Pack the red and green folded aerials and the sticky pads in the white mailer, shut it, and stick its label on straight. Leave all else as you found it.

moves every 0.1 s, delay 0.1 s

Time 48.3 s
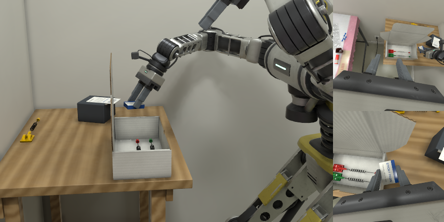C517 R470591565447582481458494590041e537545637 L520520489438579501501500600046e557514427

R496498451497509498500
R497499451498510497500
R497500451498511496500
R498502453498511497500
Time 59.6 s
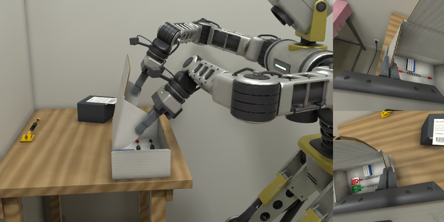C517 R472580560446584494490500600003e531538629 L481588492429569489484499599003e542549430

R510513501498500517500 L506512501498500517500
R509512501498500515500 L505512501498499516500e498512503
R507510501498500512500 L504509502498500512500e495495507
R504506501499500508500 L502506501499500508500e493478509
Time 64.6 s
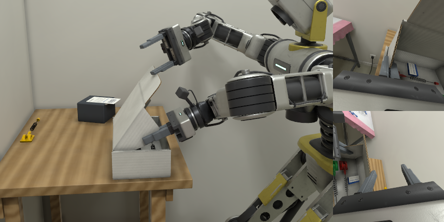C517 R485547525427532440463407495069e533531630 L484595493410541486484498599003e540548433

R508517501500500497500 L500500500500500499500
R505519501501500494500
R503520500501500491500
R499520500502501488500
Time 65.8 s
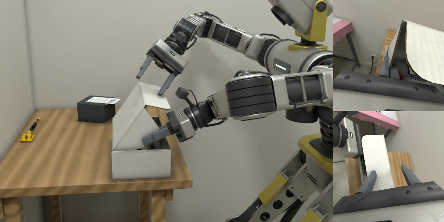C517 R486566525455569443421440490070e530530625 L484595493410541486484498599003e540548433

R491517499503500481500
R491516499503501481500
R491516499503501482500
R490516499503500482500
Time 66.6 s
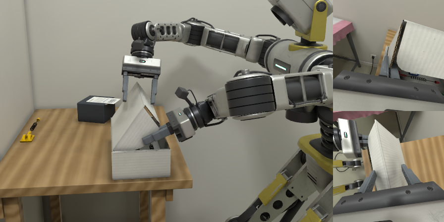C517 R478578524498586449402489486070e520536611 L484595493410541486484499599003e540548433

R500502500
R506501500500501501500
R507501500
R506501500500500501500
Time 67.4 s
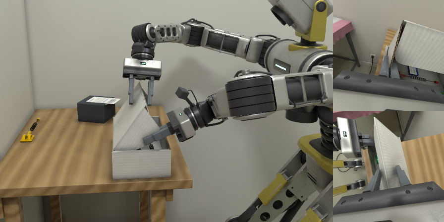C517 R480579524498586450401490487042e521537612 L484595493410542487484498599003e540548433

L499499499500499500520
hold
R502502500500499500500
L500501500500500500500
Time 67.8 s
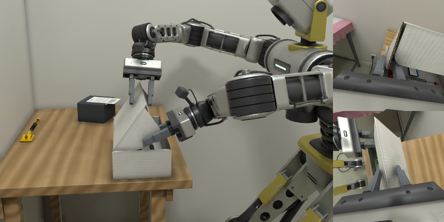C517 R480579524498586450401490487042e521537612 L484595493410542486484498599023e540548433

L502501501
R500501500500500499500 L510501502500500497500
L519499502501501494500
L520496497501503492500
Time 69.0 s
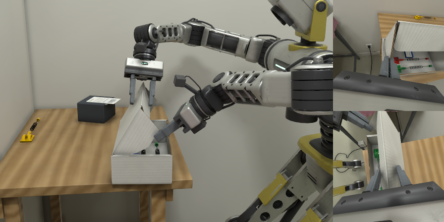C517 R481579524495585448402486486044e521536613 L493589483425564517523501597003e564539411

R509519504500500515500 L495493497499519498500
R512523504499500516500 L495492497499519498500
R514526503499499516500 L495492497499519498500
R514532503499499515500 L493491496500519499500
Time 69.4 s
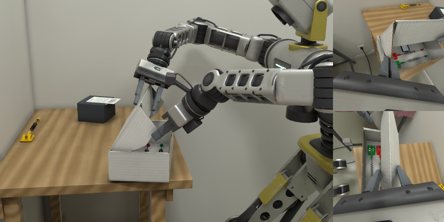C517 R483582525472579446409460489046e525536621 L492587481436569535549502587000e571537407

R513534501499498513496 L492490498500518500500
R499501500500500499508 L499501500500499500500
hold
hold
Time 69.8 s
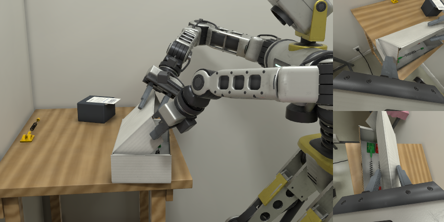C517 R484583526460574445415448492045e528537625 L492588481443571541559501581000e572536407

hold
hold
R505507500500501499500 L499500497500504499500
R510513500501502500500 L498498494500508499500
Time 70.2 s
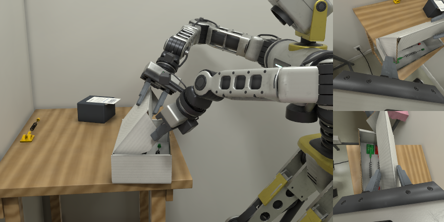C517 R484583526462574445414449491045e528536624 L492588481442571541558501581000e572535407

R512516501501503500500 L496496490500512499500
R512518501501504501500 L495496487499516499500
R510518501501504503500 L495495486499517499500
R508518502501503505500 L495494487500517500500
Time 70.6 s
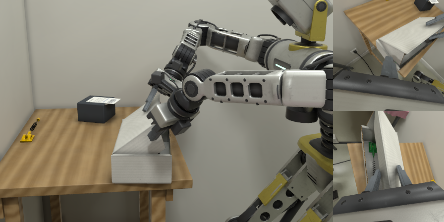C517 R489589526457573447416447495045e527538625 L490586476453572551573500568000e574537406

R506515502500501506500 L496495490500514500500
R504511502500500505500 L498497493500510500500
R502507501500501503500 L499498497500505500500
hold
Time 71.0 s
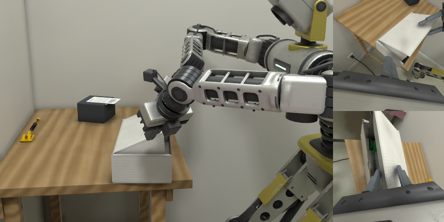C517 R491593526450569447421439496045e527542625 L489584472463572559584500554000e573540406

hold
R500502501500500499500
hold
hold
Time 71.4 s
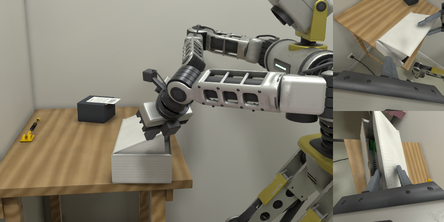C517 R491593526449568447421439496045e527543625 L489584472463572559584500554000e573540406

R503502501501501494503
R506501501501502488508
R506500500501502485500
R505500500501501483514e499489496
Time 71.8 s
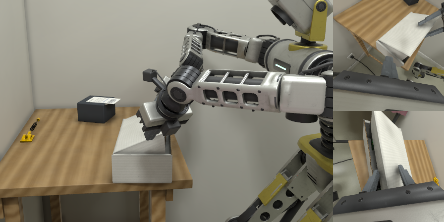C517 R493593526456574449415448497054e527541625 L489584472463572559584500554000e573540406

R507500500500500483500e500491498
R509500500500500484516
R511502500500500486500
R511504500501500489510
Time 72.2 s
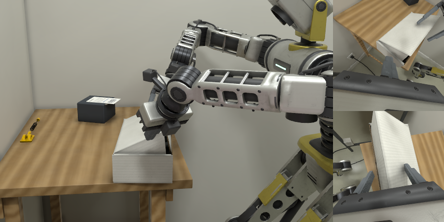C517 R496593526475582449405469498085e527538624 L489584472463572559584500554000e573540406

R511508501
R510511500500500498500
R508515501500500500500
R505516501500500502500
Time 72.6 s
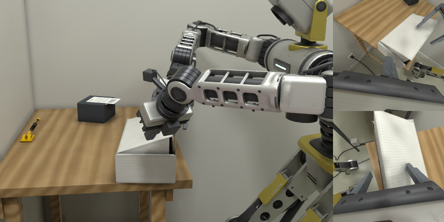C517 R500596526480584449403475498095e526539624 L489584472463572559584500554000e573540406

R503516500500500503500
R502514500500500502500
R502512500500500502500
R501510500
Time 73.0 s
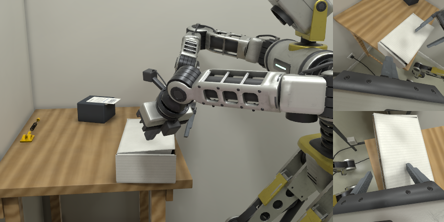C517 R501601526476583449404471497095e526541624 L489584472463572559584500554000e573540406

R501508500501500501500e499499499
R501507500
R501505500500500499500
R501504500
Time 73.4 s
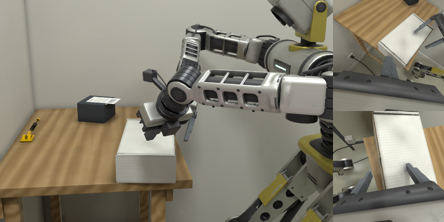C517 R501604526474582449405469497095e526542623 L489584472463572559584500554000e573540406

R501504500
hold
hold
R501493501
R500482503501500499500
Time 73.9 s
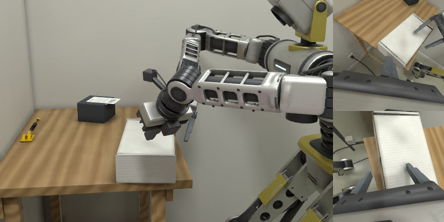C517 R501604526475582449405469497095e526542624 L489584472463572559584500554000e573540406

R497467509503502501500
R493461518506505502500
R486473532509508503500
R479488544512510505460e515486516
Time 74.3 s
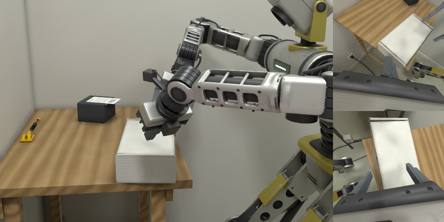C517 R499590532471585456405468500095e529536626 L489584472463572559584500554000e573540406

R474496550513511507460e515491516
R471497551512511509460e514497514
R471499551511511509478e514501515 L500501500
R472499551511510510500e514503515
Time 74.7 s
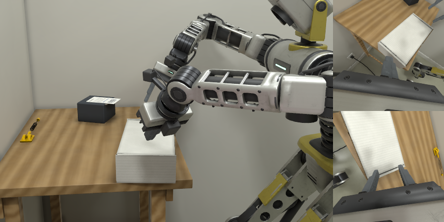C517 R487588554456587477410457509055e536532633 L489584472463572559584500554000e573540406

R474499552510509511500e517504517
R477499553509509512500
R480500554509509512500
R482501554508508513500
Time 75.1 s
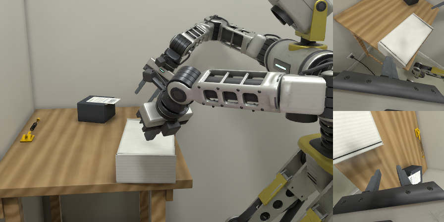C517 R477588577440580497421441513034e543534641 L489584472463572559584500554000e573540406

R483502554507507513500
R483503553507506513500
R481505550506506513500
R479508544505505511500
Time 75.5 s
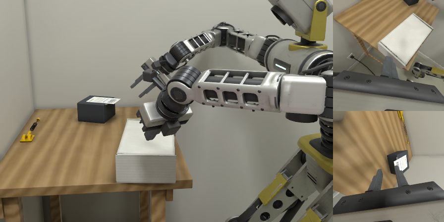C517 R469589601426566512435425514034e554542649 L489584472463572559584500554000e573540406

R480510531504503507500e505504503
R484509517502502504500e496500498
R491504506e496499498
hold
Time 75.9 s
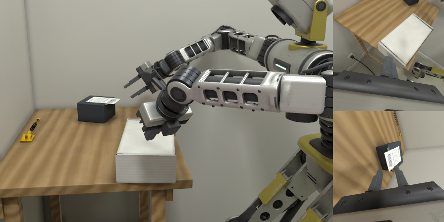C517 R461592612421558518443419513034e556545651 L489584472463572559584500554000e573540406

hold
hold
R492505501
R485511503
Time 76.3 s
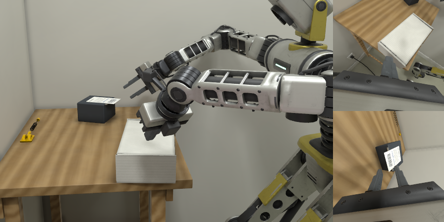C517 R461593613421558518443419513034e556544651 L489584472463572559584500554000e573540406

R482513504
R482512504500501500500
R483512504
R484511503
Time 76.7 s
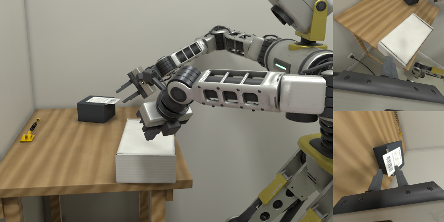C517 R453598614421558518443419513034e551545648 L489584472463572559584500554000e573540406

R486510503
R488508503500500500480
R492502502
R496496501
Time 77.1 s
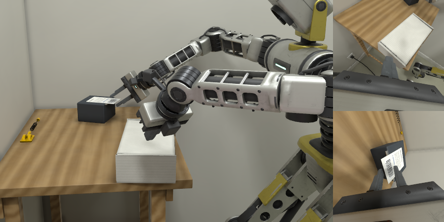C517 R447602616421559518443419513016e546545645 L489584472463572559584500554000e573540406

R497493501
R499494500
hold
R500499500
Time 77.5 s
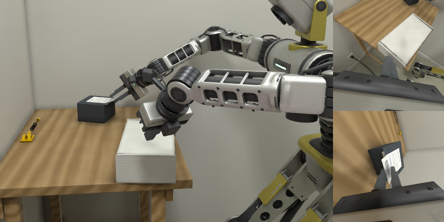C517 R446600616421558519443419513014e546545645 L489584472463572559584500554000e573540406

hold
R500500500500500500486
hold
hold
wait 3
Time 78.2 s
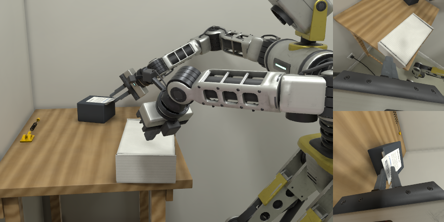C517 R446600616421558519443419513003e546545645 L489584472463572559584500554000e573540406

hold
hold
R499495501
R496487501
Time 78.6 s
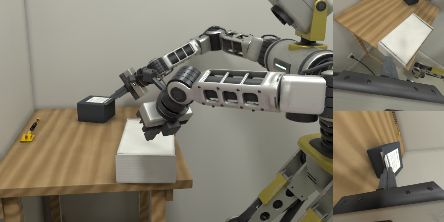C517 R446599616420558519444418513000e546545645 L489584472463572559584500554000e573540406

R494480502e499490498
R492479502
R490476502
R488473502
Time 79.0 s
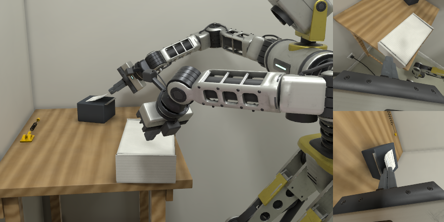C517 R443592616421558519443419513000e546541644 L489584472463572559584500554000e573540406

R487471503
R489472500
R501478485499498500500
R514485468499497499500
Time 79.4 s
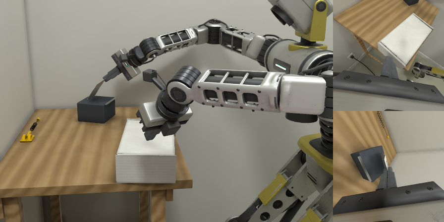C517 R438580617421558518443419513000e544538642 L489584472463572559584500554000e573540406

R521493457499497498500e498490496
R523498452498496498500
R525502451498496499500
R525502451499496499500
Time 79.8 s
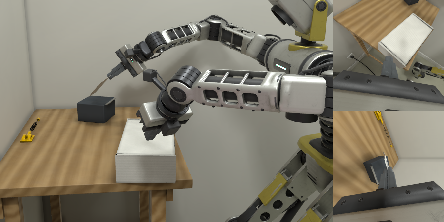C517 R446576600421560513441420512000e543534641 L489584472463572559584500554000e573540406

R525502450499496499500e487491486
R525501450499496499500e486488483
R525500451499496499500
R524501451500497500500
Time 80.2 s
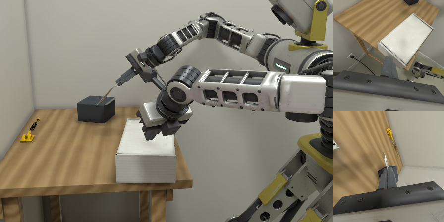C517 R457576578421561507439421510000e538531635 L489584472463572559584500554000e573540406

R525501451500497500500
R525499452500496500500
R525498452500496501500e482489465
R525499452501497501500e482487460
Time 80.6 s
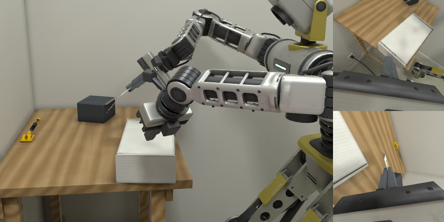C517 R468576557421561503439421507000e529527623 L489584472463572559584500554000e573540406

R526498452501497501500e484489456
R526497452501497501500
R525497454501497501500
R523499457501498502500
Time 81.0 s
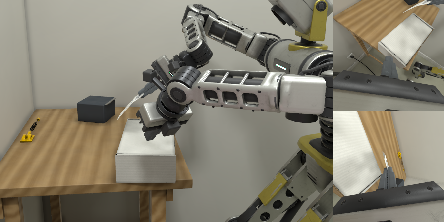C517 R480575535420560500440420503000e522523605 L489584472463572559584500554000e573540406

R518503467501498501500
R512505479501499501500
R506504490
hold
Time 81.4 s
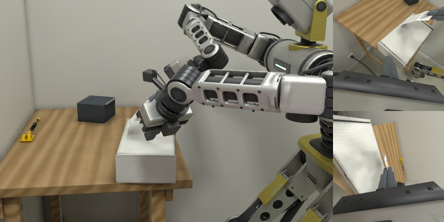C517 R488576521419558499442419500000e519522589 L489584472463572559584500554000e573540406

hold
hold
hold
R499507500
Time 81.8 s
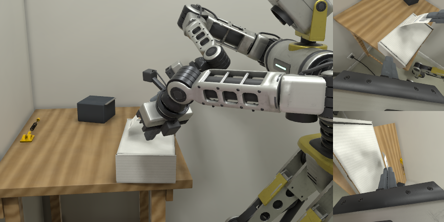C517 R488577520419558499442419500000e519522587 L489584472463572559584500554000e573540406

R500515500
R501519500
R502518500 L500500502
R505516500 L499502510500502500500
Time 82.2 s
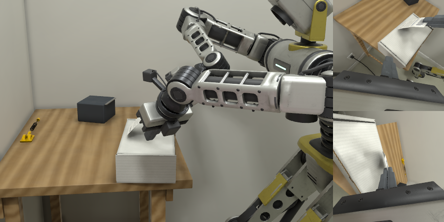C517 R488582520419558499442419500000e518525586 L489584472463572559584500554000e573540406

R509514500 L497504521499505500500
R510514500 L494506535499507499500
R508515501 L493508545499509499500
R507516501e498505493 L493509550499510500500e465495525
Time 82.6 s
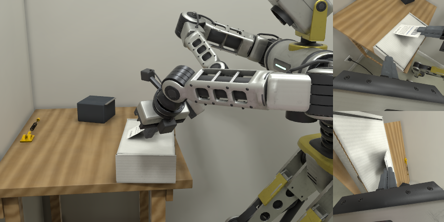C517 R492588520418558499442418500000e517529584 L487586481467573560588500548000e566540409

R506516500 L493509551499510500500
R505515500 L492509551499510500500
R503514500 L493510550499509499500
R501508500 L495512544500507500500
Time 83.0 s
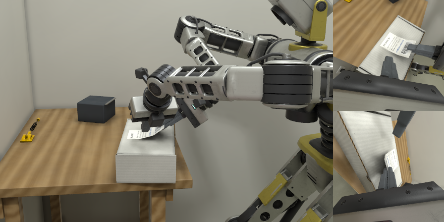C517 R494595520418558499442418500000e516532581 L484590503477574563594500534000e550539421

R501502500 L497514537500504500500
L498515527500502500500
R500500500 L499514518
L500513508
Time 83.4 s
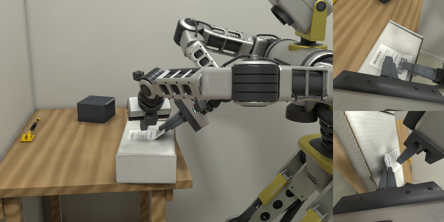C517 R495597520418558499442418500000e516533580 L483596520483575564596499527000e541542432

L500510502
L500506500
hold
hold
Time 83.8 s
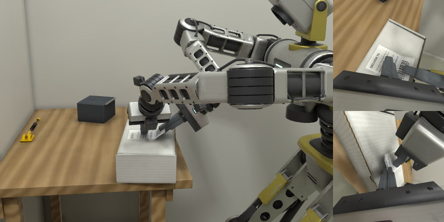C517 R495597520419558499442419500000e516533580 L482599522482574565596500527000e539543434

R498497500500500500514
R497495500
hold
R501499500
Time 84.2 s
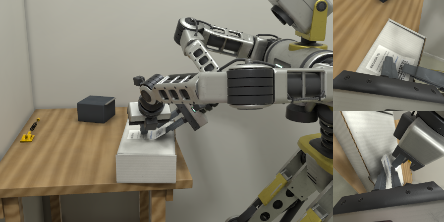C517 R494596520419558500442419500014e516533581 L482599522482574565596500527000e539543434

R508500500
R515500500
R519499500
R518496500
